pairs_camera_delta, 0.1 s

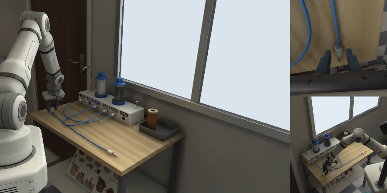R -545 71 1424, -29 78 56, -77 17 -62, 32. Camera 616, 8 -94 -33

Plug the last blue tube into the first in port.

position x=-4 y=+11 z=+8 rotation rx=-0.1 ry=+1.6 rz=+0.5
